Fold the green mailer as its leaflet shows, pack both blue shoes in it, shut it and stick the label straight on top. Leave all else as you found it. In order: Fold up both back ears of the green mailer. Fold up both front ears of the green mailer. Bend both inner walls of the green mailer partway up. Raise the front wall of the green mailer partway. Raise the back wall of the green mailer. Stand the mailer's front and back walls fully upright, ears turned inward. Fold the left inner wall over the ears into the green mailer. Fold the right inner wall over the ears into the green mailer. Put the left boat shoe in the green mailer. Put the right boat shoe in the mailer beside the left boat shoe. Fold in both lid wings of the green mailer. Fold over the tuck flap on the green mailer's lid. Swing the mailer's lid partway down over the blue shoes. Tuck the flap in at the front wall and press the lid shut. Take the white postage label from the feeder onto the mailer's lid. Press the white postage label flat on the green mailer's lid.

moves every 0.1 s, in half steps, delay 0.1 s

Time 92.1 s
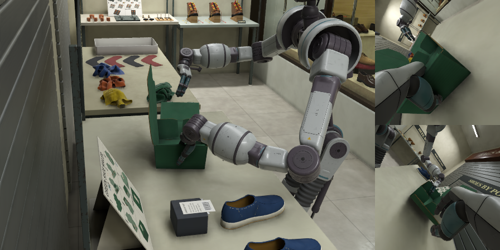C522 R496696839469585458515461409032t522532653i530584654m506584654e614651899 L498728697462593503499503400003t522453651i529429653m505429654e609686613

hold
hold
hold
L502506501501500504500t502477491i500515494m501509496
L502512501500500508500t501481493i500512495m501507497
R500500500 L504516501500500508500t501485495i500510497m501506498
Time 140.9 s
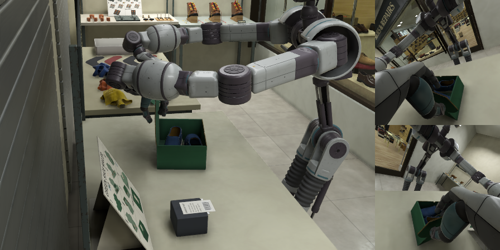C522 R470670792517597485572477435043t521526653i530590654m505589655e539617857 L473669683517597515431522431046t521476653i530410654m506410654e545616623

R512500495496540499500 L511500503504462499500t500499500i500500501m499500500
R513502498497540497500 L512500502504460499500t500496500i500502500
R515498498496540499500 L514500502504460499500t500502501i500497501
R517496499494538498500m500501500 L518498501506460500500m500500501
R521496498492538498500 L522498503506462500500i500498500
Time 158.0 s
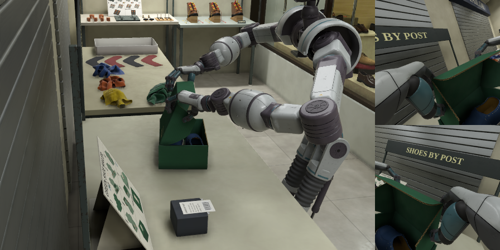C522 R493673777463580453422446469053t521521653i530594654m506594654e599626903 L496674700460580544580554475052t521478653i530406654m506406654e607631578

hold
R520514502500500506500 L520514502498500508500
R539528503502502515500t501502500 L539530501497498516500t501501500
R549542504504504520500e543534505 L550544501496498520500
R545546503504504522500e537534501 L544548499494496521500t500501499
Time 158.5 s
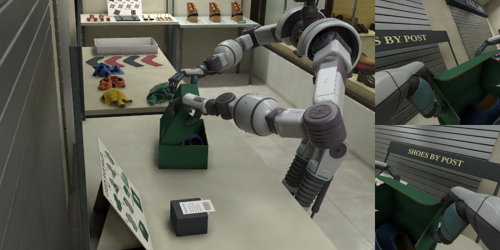C522 R497677778458578454426441469052t522522653i530594654m506594654e603629904 L500677700454578543576559474052t522478654i530406655m506405654e611634578

R537552501504504520500e532536497 L536554498494496519500
R531560501505506516500e529544494 L529560500493494517500
R525552501507506512500t500500501i499499501e529544494 L525554499494494513500
R523546501505504510500 L523544501495494509500
R515526500 L515524500t500499500
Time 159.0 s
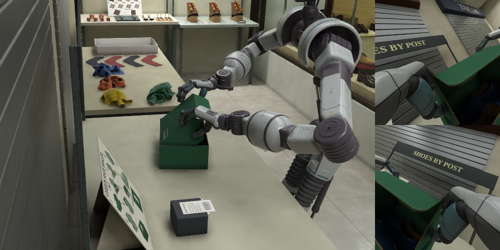C522 R506690778444573460434432468051t522522653i529594655m506594654e612639903 L508690699442573536568568473053t522479653i530406655m506405654e622647580

R506512502501502502500t499500500i500499500
L498502499498500501500
hold
Ri501499499 L500502500500500500500
hold
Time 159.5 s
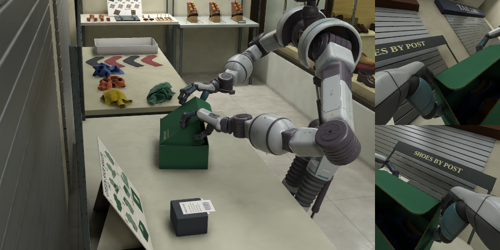C522 R507692779442572461435431469051t521522654i529594655m506594654e614642903 L509692699440572535567569473052t522478653i530406655m506405654e624650581

hold
hold
R496478522499498498500t500498500i500500499m500502501 L496488484t499502500i500500499m500498500
R489456545i500501500 L495472469502502499500t499505500i499496499m500495500e506456479
R478444560501498490500i500502500m500502500 L493454454i499495499
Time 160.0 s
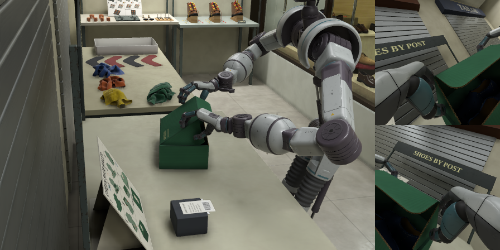C522 R506689781443572460434431469052t521521654i530594654m506595655e614640904 L509691697440572535567569473054t522479653i530405654m506405654e624649580

R472454558505498483500 L494452452502502494500t500503500i500496500
R468470543508500480500 L493454462501498490500i500498500
R470488522511504478500 L492460479498494487500i501499501
R471500512511504476500 L492468491496492486500i500500501
R472500510512504474500e466488494 L492470498495492484500
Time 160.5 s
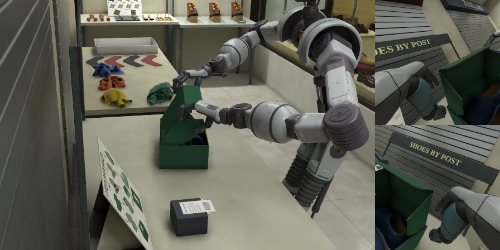C522 R499682792455582465424444465055t521520654i530596654m506596654e613623908 L508679689445576534573564475062t521483653i530400654m506401654e626634574

R472502510514504473500e463496491 L496474501493490481500i500501500
R470506510518504470500 L497474503491488481500
R464504508518502468500 L496472505492488479500
R457508504520498468500 L494472506492488477500
R452510498522494469500 L492472506491486476500
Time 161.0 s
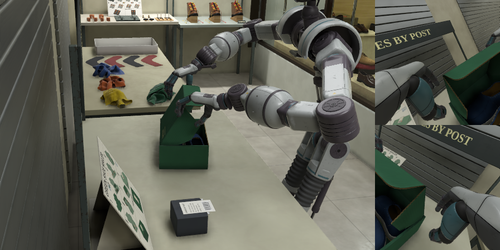C522 R492683795477595479412471462055t521520654i530596654m506596654e602621905 L507673689456586524585549479062t521483653i530401655m506401654e618628574

R450514491523488473500 L494472506490486478500
R448514484521480479500 L494472506492486479500
R449518476519472487500 L494474505492486479500
R452516471516468495500 L494472506491486476500
R455518470515466500500 L494472506491486476500
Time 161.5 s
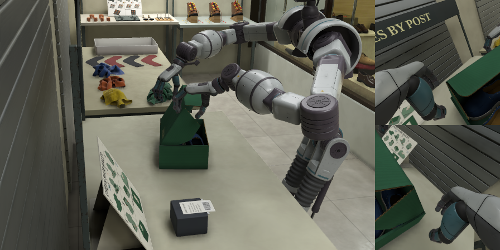C522 R479687792498600495417495444055t521520654i530596654m506596654e581623896 L506666689472595513595530488062t521483653i530401655m506401654e605627578

R455518470512466502500e441504459 L492472506492486479500e436488524
R457520468510464501500 L494474506492488479500
R460520465510464501500 L493472510490488478500
R465524464506464500500 L494474521490486478500
R467528463502464501500 L491474535492486479500
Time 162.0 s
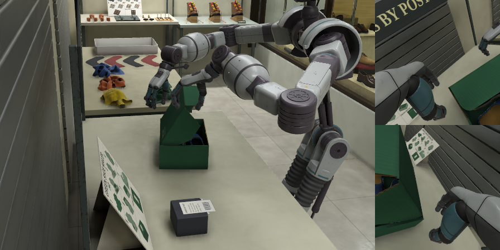C522 R469692784497600505439502420055t521520654i530596654m506596654e565625884 L505659691491600504600509498062t521483653i530401655m506401654e589625584

R473534465495464503500 L494482553495490484500
R480536463491466503500 L497492570496496493500
R488538463487468502500 L499502579
R495538463482468503500 L498502581e433512563
R500542465479470502500 L499502579e437508564
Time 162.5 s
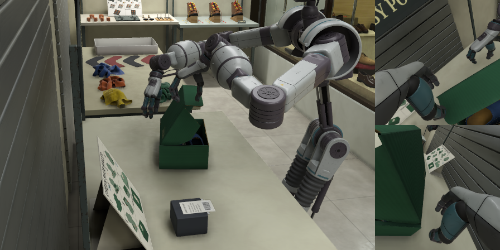C522 R463701774496600497467496406055t521520654i530596654m506596654e557633874 L505657707500600500600500504062t521483653i530401655m506401654e568627599

R500542465477472501500 L501502580e440510567
R502544465475472501500 L501504580e444514569
R500542465475472501500 L500502577e446510567
R502542465477472501500 L499502566
R502540465479472502500 L499502550
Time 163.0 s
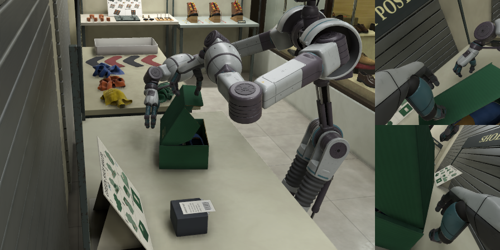C522 R463712764499597475492475404055t521520654i530596654m506596654e555647864 L505657727500600500600500503062t521483653i530401655m506401654e553630616

R501526475483480501500e489530459 L500500529
R500512487 L501500511
hold
hold
hold
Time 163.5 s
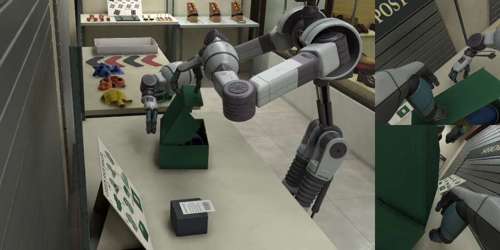C522 R464717759502594465503465406055t521520654i530596654m506596654e553654856 L504658733500600500600500503062t521483653i530401655m506401654e548631623

hold
hold
R498500499 L498500499
hold
hold
